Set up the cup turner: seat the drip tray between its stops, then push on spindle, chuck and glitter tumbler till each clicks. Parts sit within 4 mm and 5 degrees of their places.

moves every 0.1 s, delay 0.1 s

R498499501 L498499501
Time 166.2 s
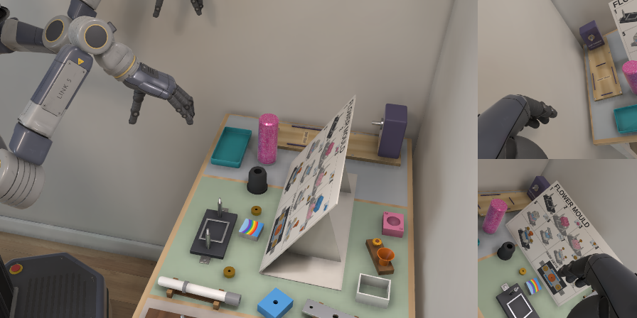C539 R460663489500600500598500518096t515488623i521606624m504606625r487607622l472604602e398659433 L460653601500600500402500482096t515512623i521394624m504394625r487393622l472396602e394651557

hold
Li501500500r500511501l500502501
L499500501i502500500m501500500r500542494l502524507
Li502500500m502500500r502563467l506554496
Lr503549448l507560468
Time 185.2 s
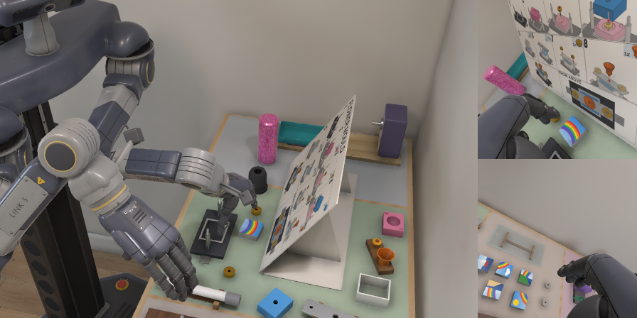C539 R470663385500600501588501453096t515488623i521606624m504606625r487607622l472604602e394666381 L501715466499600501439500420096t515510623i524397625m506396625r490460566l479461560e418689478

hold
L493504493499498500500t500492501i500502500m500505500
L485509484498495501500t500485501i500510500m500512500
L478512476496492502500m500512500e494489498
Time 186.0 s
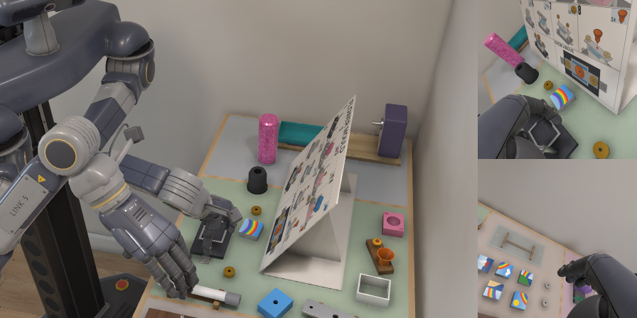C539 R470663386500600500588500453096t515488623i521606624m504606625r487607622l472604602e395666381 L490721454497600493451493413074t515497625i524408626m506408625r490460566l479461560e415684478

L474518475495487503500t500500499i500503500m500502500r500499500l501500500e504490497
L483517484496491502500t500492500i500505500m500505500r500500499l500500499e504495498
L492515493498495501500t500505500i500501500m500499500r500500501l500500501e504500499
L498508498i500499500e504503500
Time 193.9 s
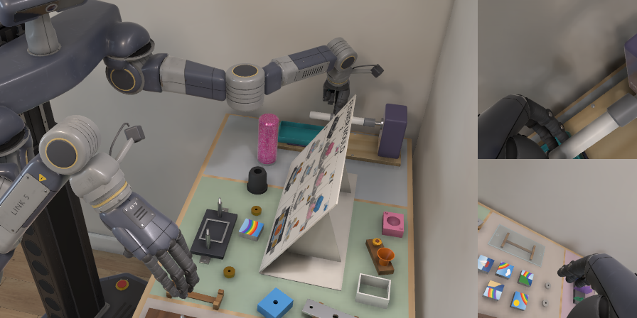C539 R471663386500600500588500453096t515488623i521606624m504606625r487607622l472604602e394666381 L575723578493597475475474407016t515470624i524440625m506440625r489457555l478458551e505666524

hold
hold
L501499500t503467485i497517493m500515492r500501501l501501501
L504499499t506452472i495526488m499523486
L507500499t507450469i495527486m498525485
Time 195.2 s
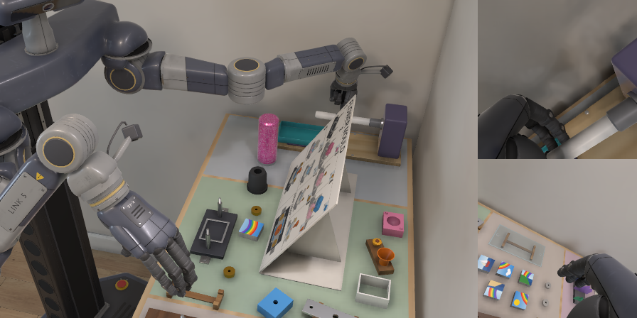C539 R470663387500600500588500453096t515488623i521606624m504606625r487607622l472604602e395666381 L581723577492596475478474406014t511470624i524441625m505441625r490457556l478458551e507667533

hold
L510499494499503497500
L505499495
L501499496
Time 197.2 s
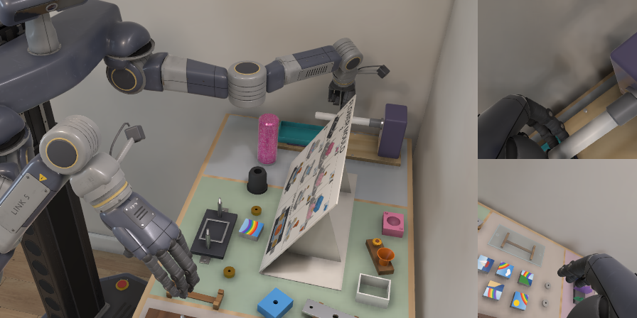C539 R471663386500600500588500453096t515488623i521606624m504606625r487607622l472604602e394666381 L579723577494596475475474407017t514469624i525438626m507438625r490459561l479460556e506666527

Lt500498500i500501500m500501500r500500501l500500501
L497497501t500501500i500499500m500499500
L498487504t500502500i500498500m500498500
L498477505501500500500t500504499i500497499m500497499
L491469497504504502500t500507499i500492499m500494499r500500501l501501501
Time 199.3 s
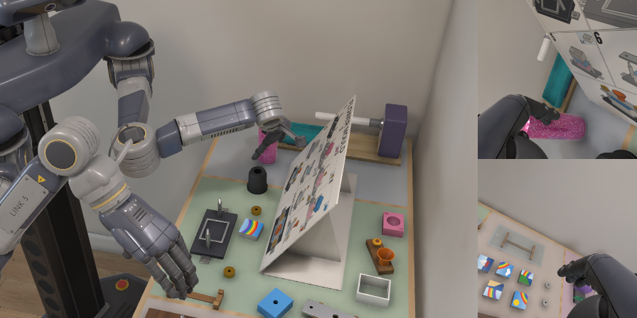C539 R470663386500600501588500453096t515488623i521606624m504606625r487607622l472604602e394666381 L520717530469593522439498421095t515508624i523400626m507398625r490460566l479461559e445676475

L493521497502502502500
L499511500
hold
L500500501
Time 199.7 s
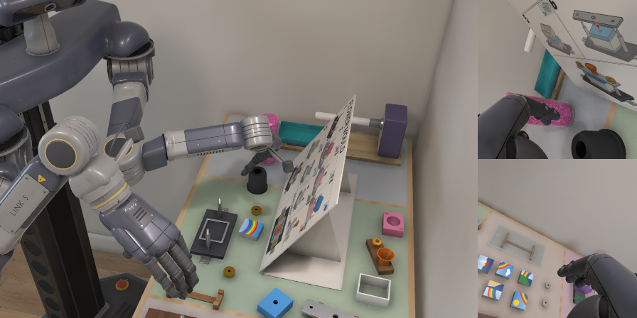C539 R470663386500600500588500453096t515488623i521606624m504606625r487607622l472604602e395666381 L515726527467590527437500423095t515508624i523400626m507398625r490460566l479461559e438682475

hold
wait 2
L500500502
L500500503
hold
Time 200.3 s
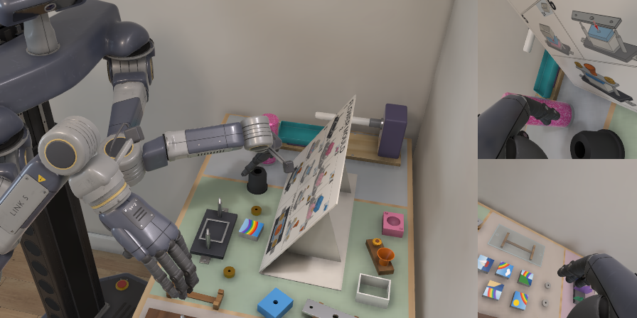C539 R470663386500600500588500453096t515488623i521606624m504606625r487607622l472604602e394666381 L515726527467590527437500423095t515508624i523400626m507398625r490460566l479461559e438682475

L500500502
hold
hold
L500509502t500491500i500505499m499508500
L501518502t500488500i500508499m499512500
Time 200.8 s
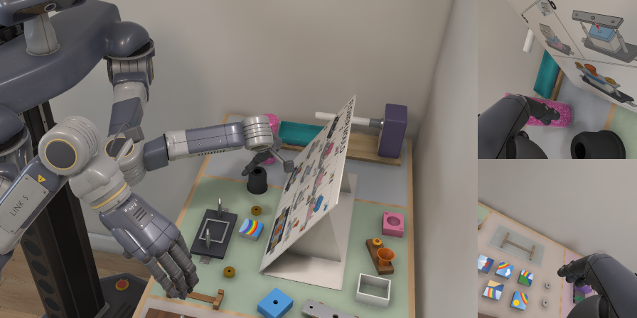C539 R470663386500600500588500453096t515488623i521606624m504606625r487607622l472604602e394666381 L515726527467591527437500423095t515508624i523400626m507398625r490460566l479461559e439682475

L501521502t500489500i500509499m500512500
L500521501t500489500i500510500m500512500e499508502
L499517501t500488500i500512500m500512500
L499512501499500499500t500488500i500512500m500512500
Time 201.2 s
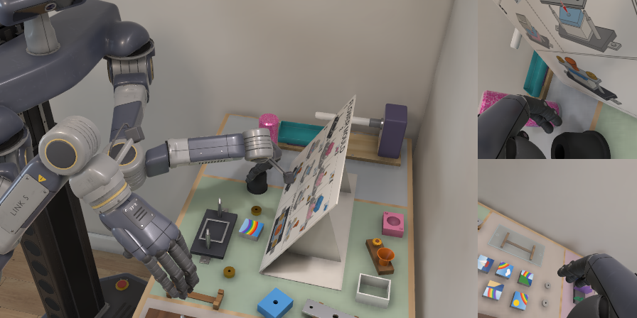C539 R470663386500600500588500453096t515488623i521606624m504606625r487607622l472604602e394666381 L516735528467590527437500423064t515492625i523413626m506414625r490460566l479461559e439686476

L499507501t500490500i500511500m500512500
L499504501t500491500i500505500m500505500
Lt500503500i500505500m500500499
Lt501495499i500503499m500504498
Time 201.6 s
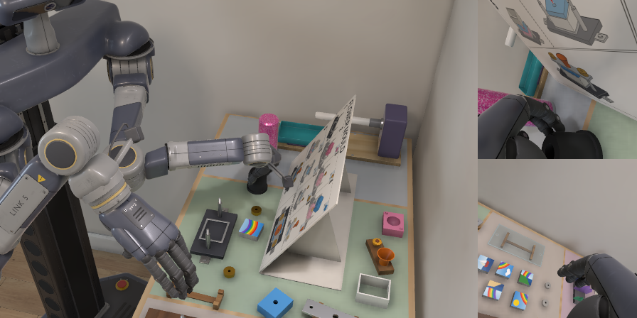C539 R470663386500600500588500453096t515488623i521606624m504606625r487607622l472604602e394666381 L516738527468591527437500423046t515484625i523423626m506423626r490460566l479461559e438688476

Lt502486498i500507499m500509498r500500497l500500497
Lt502477496i499509499m500511498
L500498502i499509499r500500497
L500488502499499499500t502477495i499511498m500512497r500500497l501499498
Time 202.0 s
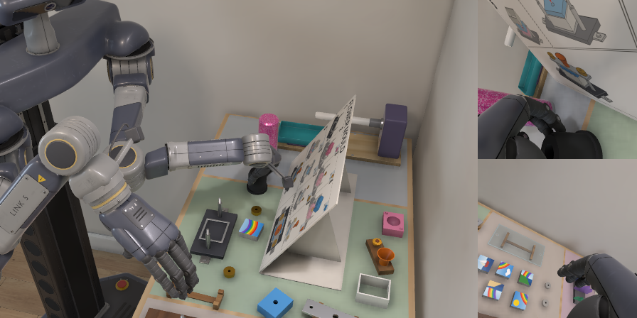C539 R470663386500600500588500453096t515488623i521606624m504606625r487607622l472604602e394666381 L516738527468591527437500423044t515484625i524425626m506425625r490460563l479460557e438688476

L502476503497498497500l501499498
L506465506494496494500r500500497l500499498e507478495
L511459508492493490500e512472495
L515461511492492488500r500499497l500500498
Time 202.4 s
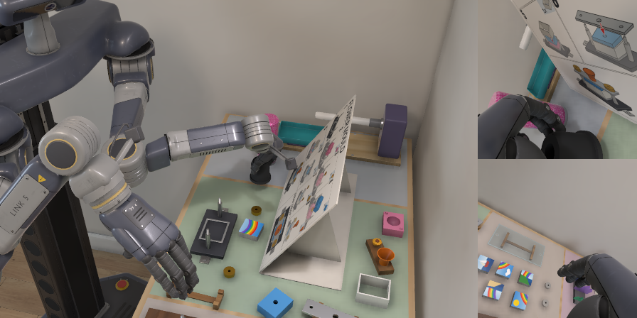C539 R470663386500600500588500453096t515488623i521606624m504606625r487607622l472604602e394666381 L518727528473594519440499420043t515483624i524425625m506425625r490460560l479459554e440683475

L516467513492492487500
L516472514491492486500r500499498l500499498
L515476515492492486500
L514480515493493486500e510489501
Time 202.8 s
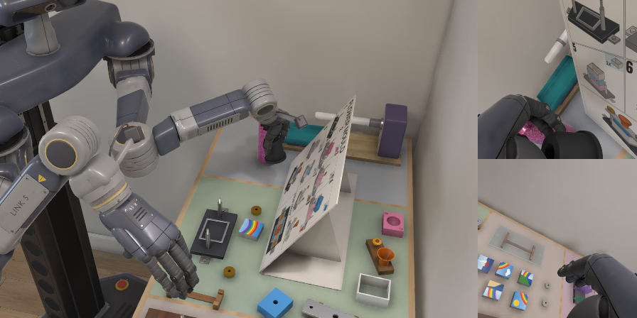C539 R470663386500600500588500453096t515488623i521606624m504606625r487607622l472604602e395666381 L526713533491600504451499413043t515483624i524425625m506425625r490459557l478459552e446674475

L513483515492493485500r500499499l500500499e509489501
L512485516492493485500e508492501
L511487517493493485500e507495501
L510490518493494485500
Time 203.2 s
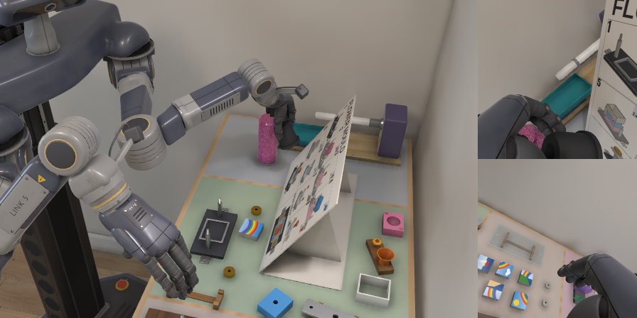C539 R470663386500600500588500453096t515488623i521606624m504606625r487607622l472604602e394666381 L533706539514599493460499408043t515483624i524425625m506425625r490458556l478458551e450670475

L509493518492494485500
L508494519491494485500
L507496521491494486500
L506498523490495487500
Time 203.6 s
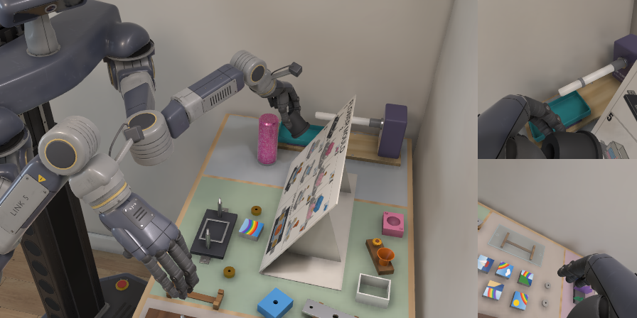C539 R470663386500600500588500453096t515488623i521606624m504606625r487607622l472604602e395666381 L537702546536592483468495405043t515483624i524425625m506425625r490458556l478458551e454667476

L506500524489495487500e519486507
L504503526488495487500
L503506528487495489500
L501509531486496490500
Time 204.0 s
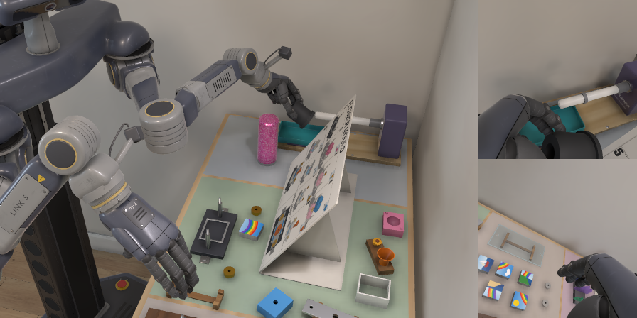C539 R470663386500600500588500453096t515488623i521606624m504606625r487607622l472604602e394666381 L541703556555579472474484405043t515483624i524425625m506425625r490458556l478458551e462662479

L500512532485496491500
L498516533484496493500
L497519533484496495500
L495521532484495495500
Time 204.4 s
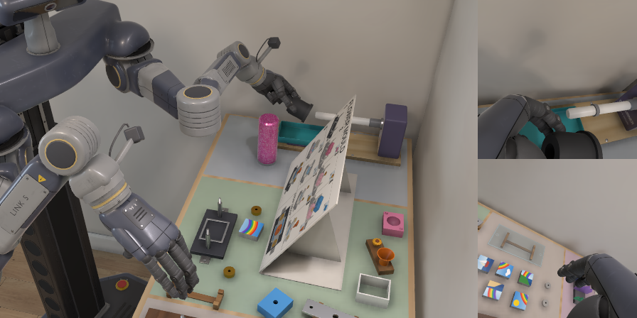C539 R470663386500600500588500453096t515488623i521606624m504606625r487607622l472604602e394666381 L541708569565564459477466409043t515483624i524425625m506425625r490458556l478458551e480659490

L494523531484494495500e537500542
L494525529484494494500
L496525526485493494500
L502523519486493493500
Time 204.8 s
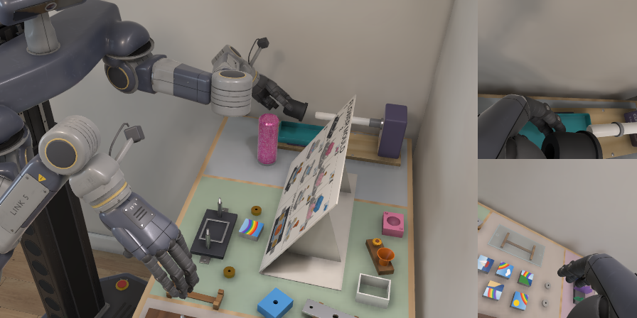C539 R470663386500600500588500453096t515488623i521606624m504606625r487607622l472604602e394666381 L540718582574547452480446418043t515483624i524425625m506425625r490458556l478458551e497660508

L508518512488493493500
L512511504493495495500
L513504499497497498500
L508500498499499499500
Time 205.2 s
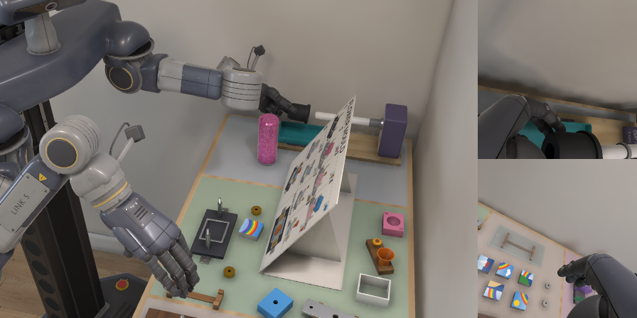C539 R471663386500600500588500453096t515488623i521606624m504606625r487607622l472604602e394666381 L544725586582533452482436425043t515483624i524425625m506425625r490458556l478458551e503664519

hold
hold
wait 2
L499499500
hold
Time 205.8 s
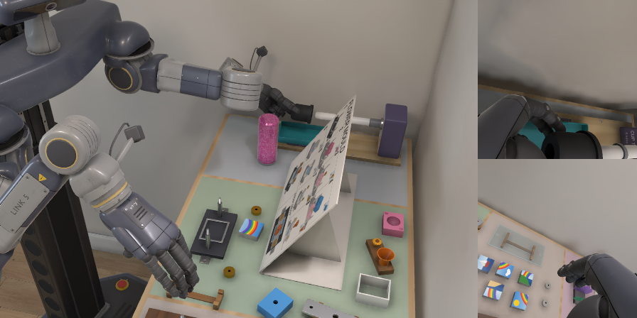C539 R470663386500600500588500453096t515488623i521606624m504606625r487607622l472604602e394666381 L545724586582532453482436425043t515483624i524425625m506425625r490458556l478458551e502664518

L498499500
hold
hold
hold
L502500499499499499500t503465490i497518496m500518495r499499500
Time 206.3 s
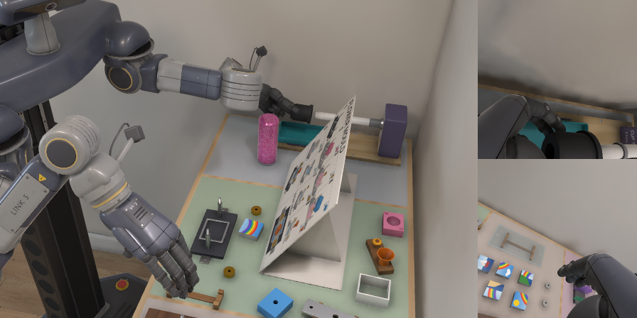C539 R470663386500600500588500453096t515488623i521606624m504606625r487607622l472604602e394666381 L545724585582532453482436425043t515483624i524425625m506425625r490458556l478458551e502663518

L504500498499497498500t505452480i497525492m499525491
L504500498t505451480i497526492e498495497
L504500499t506450479i497527492m500526490e499496499
L505499500m500526490
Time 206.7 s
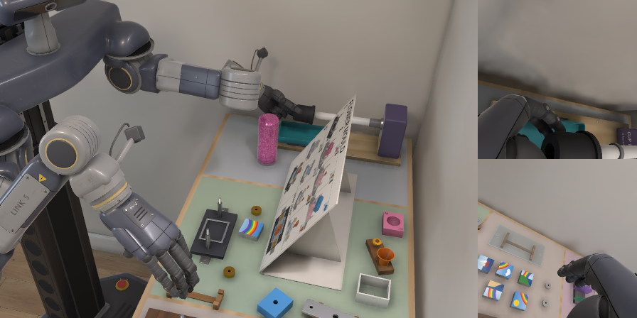C539 R471663386500600500588500453096t515488623i521606624m504606625r487607622l472604602e394666381 L547724584584530454483436425042t515482624i524426625m505426625r490457556l478458551e502662517

L506500499
L507500498
L509499498
L513499498
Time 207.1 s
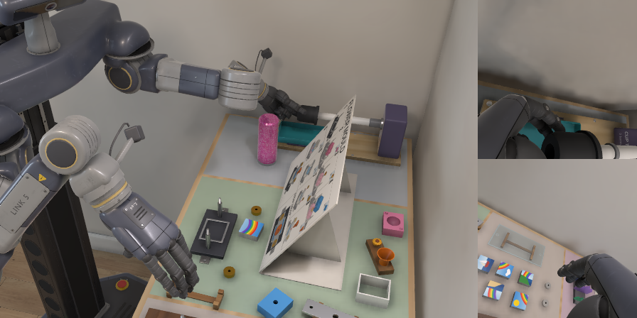C539 R470663386500600500588500453096t515488623i521606624m504606625r487607622l472604602e394666381 L550724584584531454483436425042t516482625i523426625m505426625r490457556l478458551e501662516

L517500496
L518500496
L518499496t504450478r500500499
L515499497
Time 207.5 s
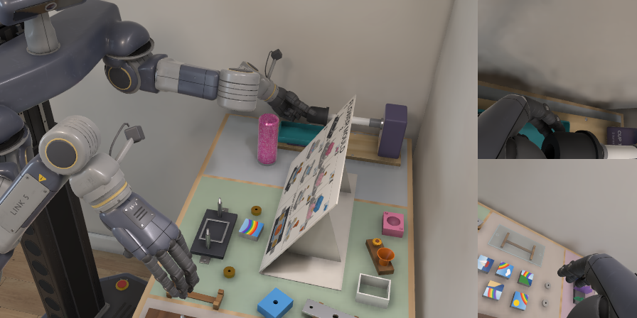C539 R471663386500600500588500453096t515488623i521606624m504606625r487607622l472604602e394666381 L558724582584531454483436425042t516482625i523426625m505426625r490457556l478458551e501662515

L512500498e500496501
L510500498
L509499498
L511499497
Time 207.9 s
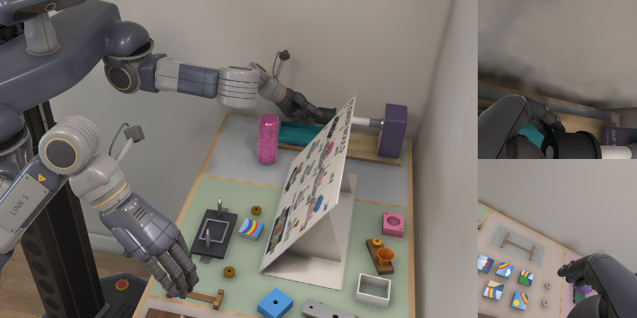C539 R470663386500600500588500453096t515488623i521606624m504606625r487607622l472604602e394666381 L563724581584531455483436425042t514482624i523426625m505426625r490457556l478458551e501660515

L514500496
L516500495
L518500495
L518501494
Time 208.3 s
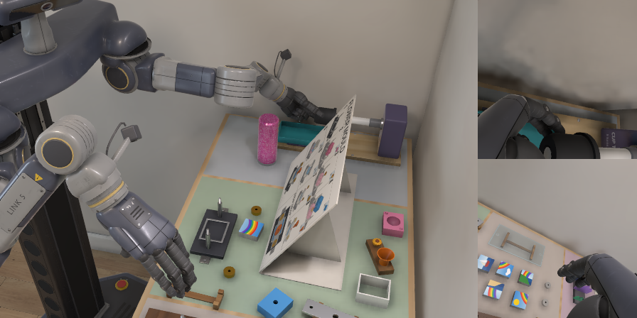C539 R469663386500600500588500453096t515488623i521606624m504606625r487607622l472604602e395666381 L563724581584532455484436425042t511483624i522427625m504426625r490457556l478458551e500660515

L517501494
L513501495
L509500496
L505500496
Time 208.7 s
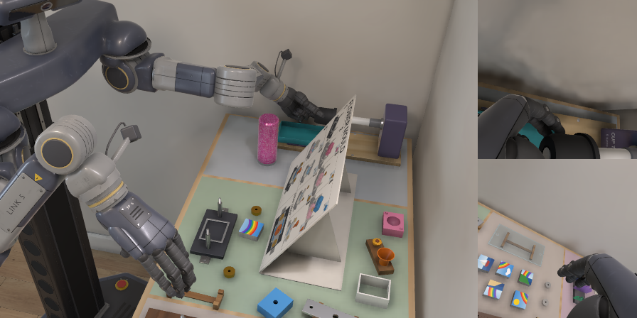C539 R469663386500600500588500453096t515488623i521606624m504606625r487607622l472604602e395666381 L563724581584531455484435425042t510484624i522428625m504427625r490457556l478458551e500660515

L502500497
L502500497
L502500497
hold
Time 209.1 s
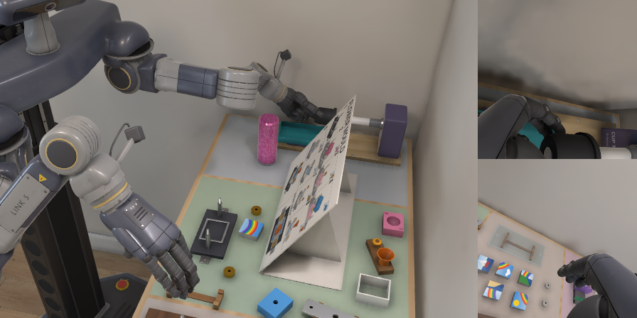C539 R471663386500600500588500453096t515488623i521606624m504606625r487607622l472604602e395666381 L563724581584531455484436425042t512484624i523428625m505427625r490457556l478458551e501661515

hold
L501500498t504465491i499513497m501514496
L500500498t501488499i500507499m500507499
L499500499t500499500i500501500m500501500
L497500499t500499500
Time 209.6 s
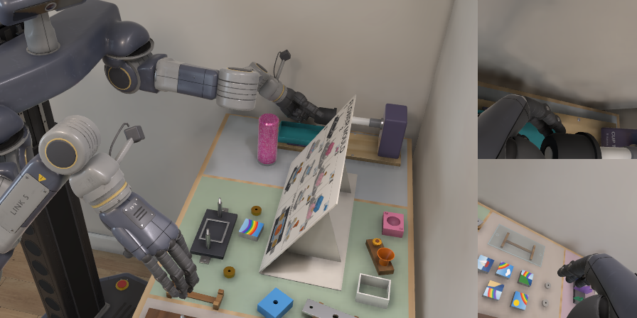C539 R470663386500600500588500453096t515488623i521606624m504606625r487607622l472604602e395666381 L563724581584531455484436425044t512485625i524427625m505426625r490457556l478458551e500661514

L496500499t503491500i500501500m501501500r500502510l501502509
L496499500t503486499i500503500m501503499r500502509l501502507
L496499500t502487499m501504499r500501504l501501503
Li499505499m500505499r500499498l500499498
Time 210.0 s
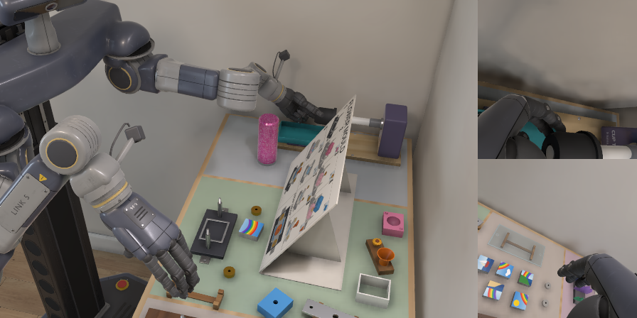C539 R471663386500600500588500453096t515488623i521606624m504606625r487607622l472604602e394666381 L562724581584531455483436425045t514484625i524425626m506424626r490459563l479461557e500661514

Lt500489499r500500497
Lr500500497l500499498
Lt500492499i499504500m500504499r500500498
Lt500497500i500501500m500501500r500499500l501500500
L494500502t500501500i500499500m500499500r500500502l500500501
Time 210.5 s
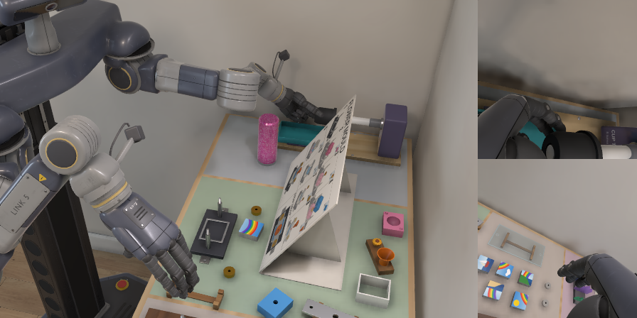C539 R471663386500600500588500453096t515488623i521606624m504606625r487607622l472604602e394666381 L562724581584531454483436425045t514483625i524424626m506424626r490459560l478459554e500661514

L485500504t500502500i500498500m500498500
L475499507501500501500t500503500i500497500m500497500e501499503
L467497510504502503500t500504500i500496500m500495500e501499502
L464495511507505506500t500510499i500489499m500489499r500500502l500500501e501502502
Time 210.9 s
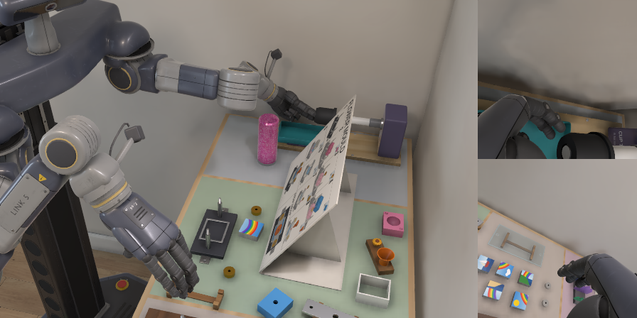C539 R470663386500600500588500453096t515488623i521606624m504606625r487607622l472604602e394666381 L555724583583532455483437424050t514486625i525421626m506421626r490459562l478459555e500661515

L468492511509507509500t501517499i499483499m500483499l500500502e501502501
L475489509511508510500t501521499i499480500m500480500r500500502e499501496
L480488506513508510500m500486500r500500502e496501492
L482486503513509510500t500506499i500494499l501500501e495500490
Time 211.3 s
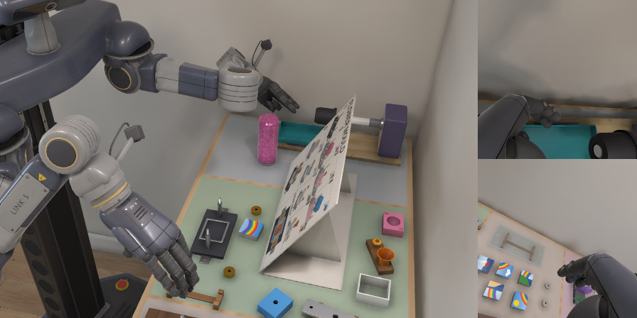C539 R470663386500600500588500453096t515488623i521606624m504606625r487607622l472604602e394666381 L541721587573550453483447417093t515507624i524399626m506400626r490459564l478459557e501662515

L485484500513509510500t500501500e493500487
L486485498513509509500r500501501l500501501e492501486
L487485496513509509500i500497499l500501501
L487484494514508510500
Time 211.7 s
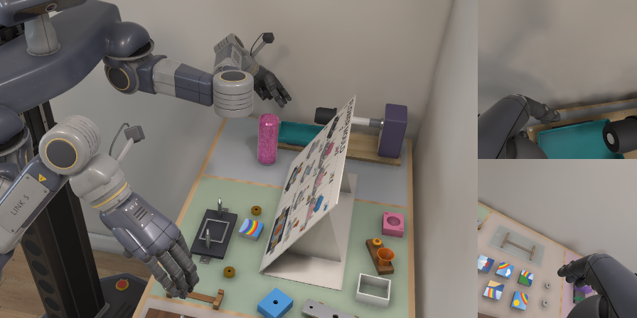C539 R471663386500600500588500453096t515488623i521606624m504606625r487607622l472604602e395666381 L534715587558569456478462410096t515510624i524401626m506396625r490460566l478460558e498662510

L488483491514507510500
L489481488513507510500l501501501
L489480484513506511500
L490480480513505512500
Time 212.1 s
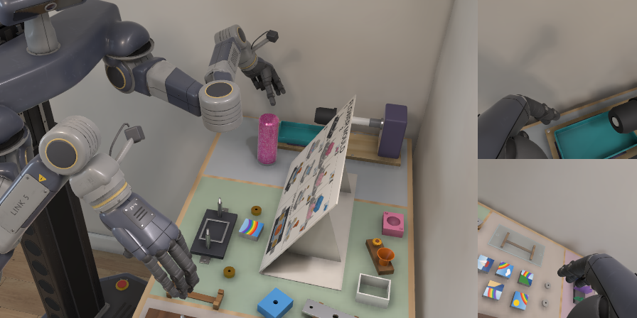C539 R470663386500600500588500453096t515488623i521606624m504606625r487607622l472604602e394666381 L529709583543583466474475407096t515510624i523400626m506396625r490460566l478461559e491663500

L491480475512504513500
L492481471511503514500e468509473
L493484469511503514500e467511476
L494488468511503514500
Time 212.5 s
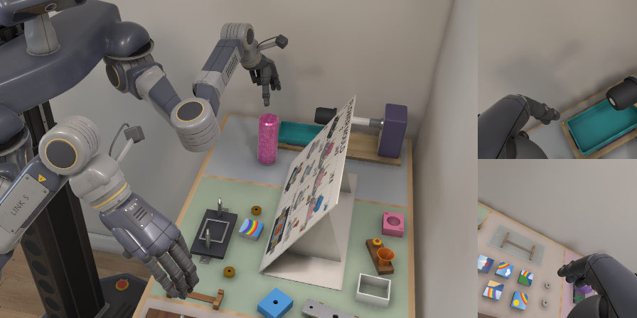C539 R470663386500600500588500453096t515488623i521606624m504606625r487607622l472604602e394666381 L524700571521596483471489405096t515510624i523400626m506396625r490460566l479461560e478667488

L496497471511503514500
L498507476510504512500
L500513487507503508500
L500516496503502505500
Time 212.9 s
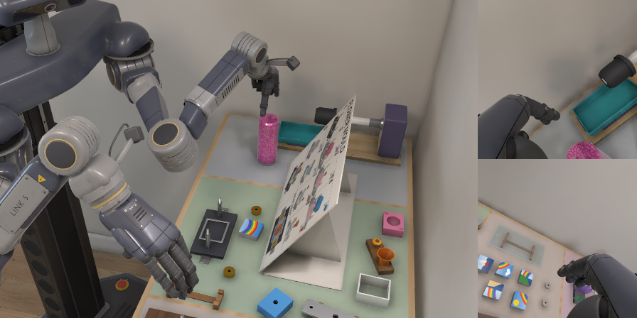C539 R470663386500600500588500453096t515488623i521606624m504606625r487607622l472604602e394666381 L522700559503600498468499405096t515510624i523400626m506396625r490460566l479461560e466676481

L500511500
hold
hold
L499500502500500500500
L499501502t500494501i500500499m500504500
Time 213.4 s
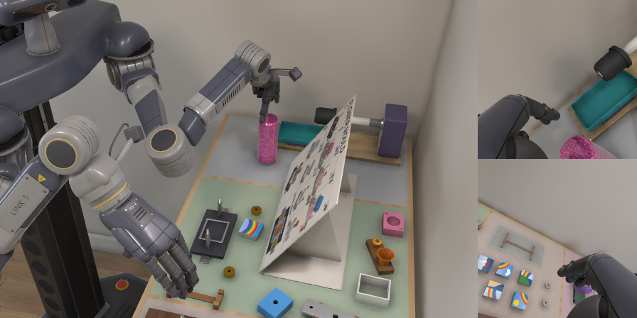C539 R470663386500600500588500453096t515488623i521606624m504606625r487607622l472604602e394666381 L522704559500600500467500406096t515510624i523400626m506396625r490460566l479461560e464680481

L500509501t500487501i500508500m500512500
L501517500t500488500i500507499e494510499
L501521501t500490500m500512500e493512499
L500521501t500491500i500506499m500512500e494511500
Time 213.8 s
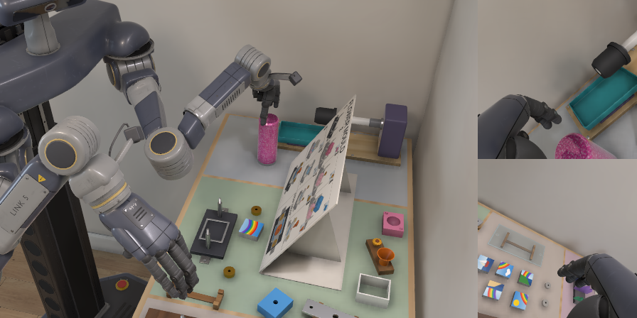C539 R470663386500600500588500453096t515488623i521606624m504606625r487607622l472604602e394666381 L523708558499600500467500406076t515498625i523408627m506407625r490460566l479461560e463682481

L500517501500500499500t500488500i500511500m500512500e494511500
L500512502i500511500m500512500e496507500
L499507502t500491500i500511500m500505500
L499504501t500497499i500500499m500502499
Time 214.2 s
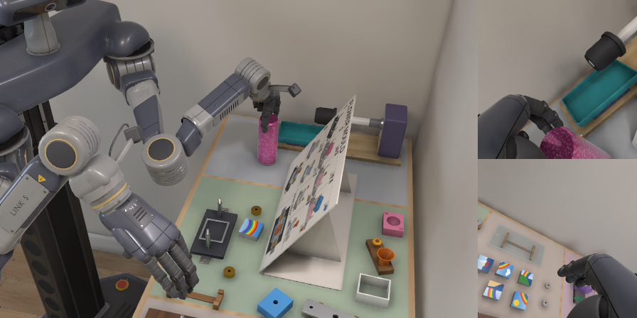C539 R470663386500600500588500453096t515488623i521606624m504606625r487607622l472604602e394666381 L523715558500600500467500406054t515487625i523418626m506420626r490460566l479461560e461686481

Lt501486498i500503500m500507498r500499498l500499498
Lt502475495i499509499m500512497r500500497l501500497
Lt502473495i499512499m500514497r500500497l501500497
Lt502471494i499515498m500517496r500500497l501500497
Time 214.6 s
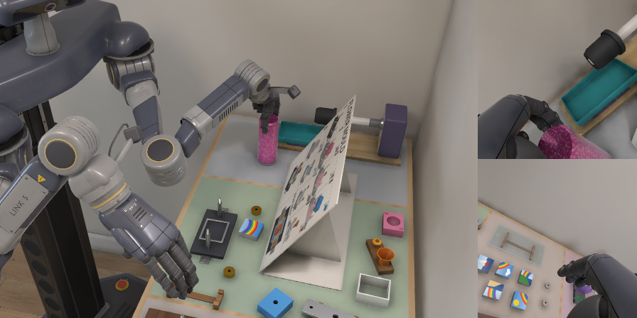C539 R470663386500600500588500453096t515488623i521606624m504606625r487607622l472604602e394666381 L523716558501600500467501406051t515485624i524419625m506421625r490460564l479461558e460687481

L500500502r500500497
L499495502499499499500r500500497l500500498
L499489502497498497500r500500497l500500498
L498487503495497494500
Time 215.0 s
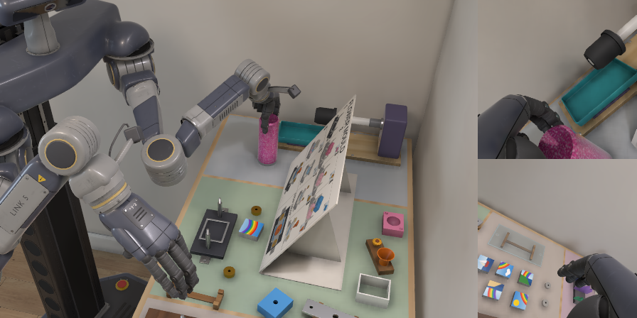C539 R470663386500600500588500453096t515488623i521606624m504606625r487607622l472604602e394666381 L523716558501600500467500406050t516486624i524420625m506422625r490460561l479461555e460686481

L497488503494496492500t501470493r500499497l500499498
L496488504493494490500
L495489505492493489500
L494490507492493488500t502470493r500499499l500499499
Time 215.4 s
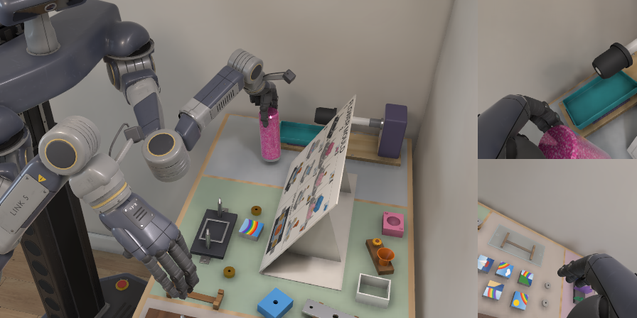C539 R470663386500600500588500453096t515488623i521606624m504606625r487607622l472604602e394666381 L522710559513599492473495404050t515486624i524421625m506422625r490459557l479460552e462682480

L494491508492492487500
L493493510492492487500e501490498
L492495511492492487500r499499499l500499499
L492497512492492487500
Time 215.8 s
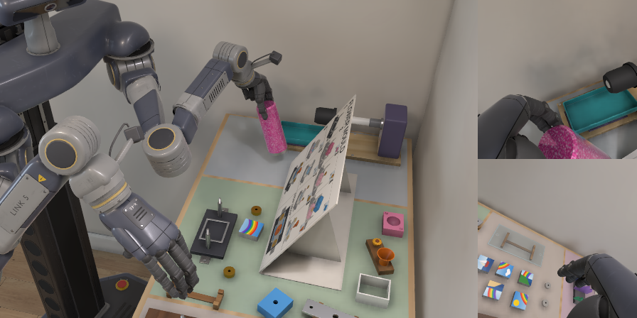C539 R470663386500600500588500453096t515488623i521606624m504606625r487607622l472604602e394666381 L521706561530594484482489402050t515486624i524421625m506422625r490459557l478459551e462678480

L493499513492492487500
L492502513491493486500
L492504514491493486500
L492505516491493486500
